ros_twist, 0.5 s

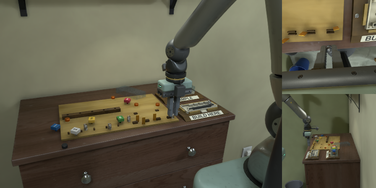R 374 136 49, 0 0 -100, 2 -100 0, 11. Base. Camera -296 517 433, 86 -33 -38, -35 -94 2

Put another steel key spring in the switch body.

twist: {linear: {x: 0.083, y: -0.227, z: 0.032}, angular: {x: 0.00, y: 0.00, z: 0.00}}
gripper: {position: 0.009}
cmd_vel: {linear: {x: 0.000, y: 0.000}, angular: {z: 0.000}}
